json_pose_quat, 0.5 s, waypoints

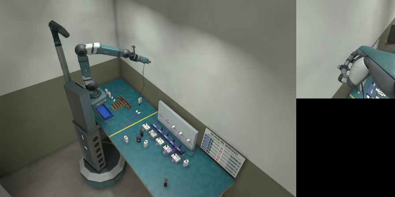R 509 -260 642, 74 15 -65, 17 -98 -4, 4, tips 19 33 107, 19 59 109, 6 45 63. Base. Camera -753 -1351 1617, 58 49 -65, 66 -75 1
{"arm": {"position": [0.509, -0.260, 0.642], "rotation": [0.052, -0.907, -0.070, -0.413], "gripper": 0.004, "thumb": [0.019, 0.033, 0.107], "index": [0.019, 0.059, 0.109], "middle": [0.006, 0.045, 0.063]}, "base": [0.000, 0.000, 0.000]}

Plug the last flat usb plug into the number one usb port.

{"arm": {"position": [0.504, -0.288, 0.641], "rotation": [0.041, -0.908, -0.047, -0.414], "gripper": 0.000, "thumb": [0.020, 0.046, 0.101], "index": [0.021, 0.044, 0.099]}}
